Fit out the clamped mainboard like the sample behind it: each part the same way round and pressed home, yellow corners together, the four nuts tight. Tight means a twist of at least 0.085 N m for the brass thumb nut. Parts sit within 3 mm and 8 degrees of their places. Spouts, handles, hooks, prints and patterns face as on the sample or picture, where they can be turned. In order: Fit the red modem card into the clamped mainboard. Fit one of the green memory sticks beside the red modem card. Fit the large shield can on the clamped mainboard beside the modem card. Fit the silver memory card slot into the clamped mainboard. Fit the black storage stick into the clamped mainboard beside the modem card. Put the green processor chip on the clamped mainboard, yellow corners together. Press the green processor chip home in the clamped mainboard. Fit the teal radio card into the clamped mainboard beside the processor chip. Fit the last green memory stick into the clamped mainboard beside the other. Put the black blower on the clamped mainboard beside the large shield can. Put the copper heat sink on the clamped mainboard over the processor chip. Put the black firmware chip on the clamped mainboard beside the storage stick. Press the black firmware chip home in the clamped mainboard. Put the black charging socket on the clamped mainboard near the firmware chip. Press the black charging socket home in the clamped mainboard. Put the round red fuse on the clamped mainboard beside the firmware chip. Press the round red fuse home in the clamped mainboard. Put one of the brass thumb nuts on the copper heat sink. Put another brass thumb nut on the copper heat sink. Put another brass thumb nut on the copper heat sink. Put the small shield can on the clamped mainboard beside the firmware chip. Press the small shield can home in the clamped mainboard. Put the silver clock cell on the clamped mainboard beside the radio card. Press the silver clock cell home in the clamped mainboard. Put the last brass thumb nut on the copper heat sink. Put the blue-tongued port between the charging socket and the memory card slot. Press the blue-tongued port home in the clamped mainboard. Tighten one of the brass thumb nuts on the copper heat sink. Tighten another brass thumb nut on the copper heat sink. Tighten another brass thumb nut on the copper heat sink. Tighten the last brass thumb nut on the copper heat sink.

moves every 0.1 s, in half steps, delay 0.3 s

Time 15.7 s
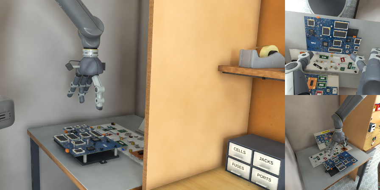C510 R451562534499600499438501579120t500426676i530620661m500569678r470620661e398429481

Ri500501499r500501499
hold
R503500499t500504500m500496500
R510500507t500512500m500488500
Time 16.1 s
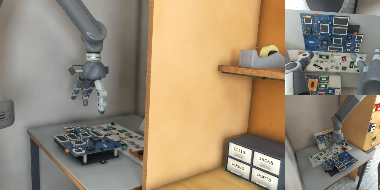C510 R453565535500600500441500580119t500428676i530624658m500570678r470624658e400430483

R520500513
R531502522m500488500
R541502532t500506500m500488500
R555502540t500504500m500490500
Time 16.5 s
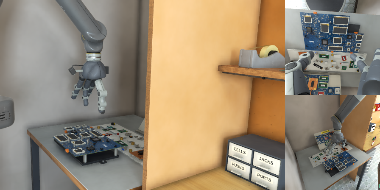C510 R454564535500600500441500580112t500431676i530625657m500566678r470625657e400431484

R567502548t500506500m500495500
R573502552t500508500m500497500
R577502555t500509500m500498500
R576502556t500506500i500498502m500484498r500498502
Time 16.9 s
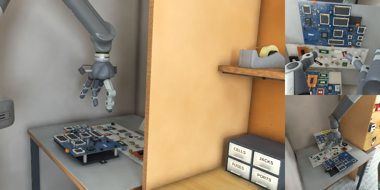C510 R463565542500600500440500580089t500440676i530625657m500551678r470625657e405435490

R576502556501502498500t500501500i500500499m500499500r500500499
R567502551t500507499i500499501m500490499r500499501
R559502541t500502500i500500499m500507501r500500499
R543502530503500499500i500504497r500504497
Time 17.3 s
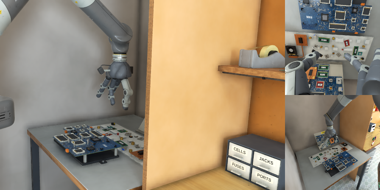C510 R480565554500600499441500580076t500448676i530625657m500547678r470625657e416445500

R529500521t500499500i500503497r500503497
R514500511
R505500503i500501499r500501499
hold
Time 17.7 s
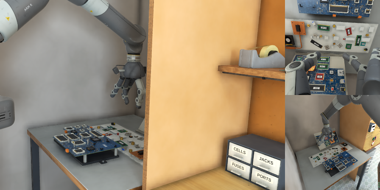C510 R493566564499600500441500581073t500450676i530623659m500546678r470623659e425456507

hold
R492508502500516500500t500504500m500496500e486500510
R483516504500534500500t500512500m500488500
R474524507500554500500
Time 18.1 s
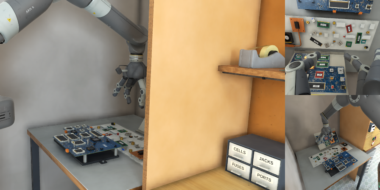C510 R494566565500600500441500581075t500450676i530625657m500548678r470625657e425456507

R471528508500570500500t500512500m500488500
R470530506498578499500t500512500m500488500
R470528506500578500500t500512500m500487500
R472528506500578500500t500513500m500487500
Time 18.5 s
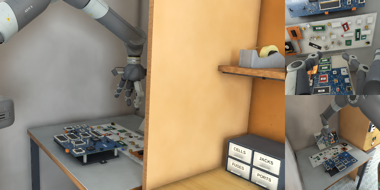C510 R491569566500600500463500593059t500457676i530625657m500539678r470625657e422457510

R473528504500580500500t500513500m500488500
R472528506500580500500t500505499i500499501m500493498r500499501e463514531
R472526506500580500500t500517494i500495505m500475490r500495505
R474526507500580500500t500503499i500499500m500495499r500499500
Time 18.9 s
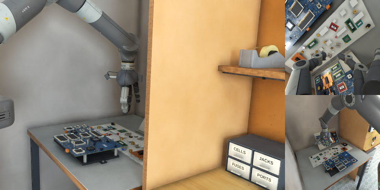C510 R485575567500600500522500598032t500470676i530625657m500526678r470625657e416458515

R475526505500580500500t500515495i500497503m500480492r500497503
R473528504500578500500t500497503i500503497m500511505r500503497
R472528506500578500500
R471528508500580500500
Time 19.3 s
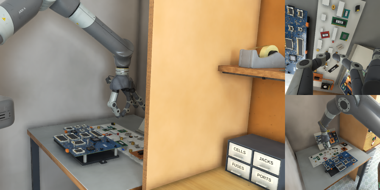C510 R479581569500600500574500567001t500483673i530622660m500507673r470622660e408462522

R471528508500580500500t500497501i500504496r500504496e456530531
R470530506500580500500
R470530506500578500500i500505496r500505496
R472528506500566500500i500505496r500505496
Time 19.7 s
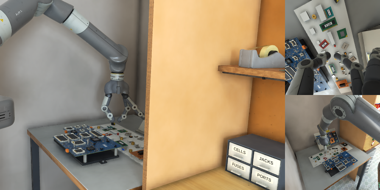C510 R473587570500600500599500512011t500481676i530621660m500516678r470621660e401466527

R478522505500550500500i500503497r500503497
R488512504500528500500
hold
R500500500i500503497r500503497
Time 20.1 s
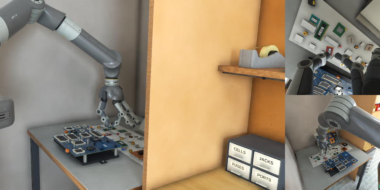C510 R467594571500600500590500456014t500480676i530624657m500518678r470624657e392473533

hold
hold
R500506500
R500514500
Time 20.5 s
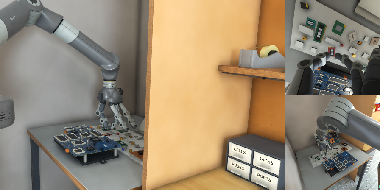C510 R465596572500600500584500445014t500480676i530622659m500518678r470622659e390475534

R500518500
R500516500
R498510499
R498506499
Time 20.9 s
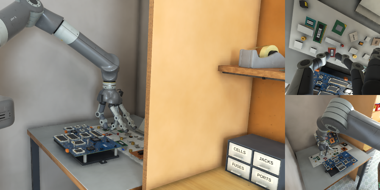C510 R465598572500600500584500445014t500480676i530622659m500518678r470622659e390476535

hold
hold
hold
R500502500
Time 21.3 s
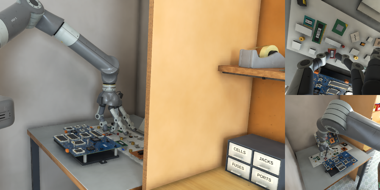C510 R465600572500600500584500446014t500480676i530622659m500518678r470622659e390477535

R500506500
R500508500
R500510500
R501510498
R501510498
R502510501
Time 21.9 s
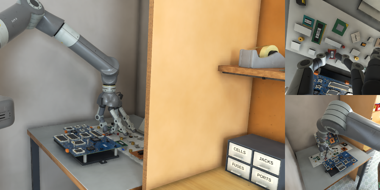C510 R465601572500600500584500446014t500480676i530623659m500518678r470622659e390477536

R500500500
hold
hold
hold
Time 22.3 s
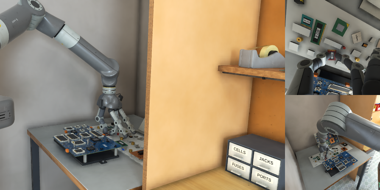C510 R465602572500600500584500446014t500481675i530623659m500518678r470622659e391479536

Rt500499501
hold
Rt500500501i500502498m500498500r500502498
R502500501500498500500t500505500m500495500
R502500501499498497500
Rt500506500m500495500
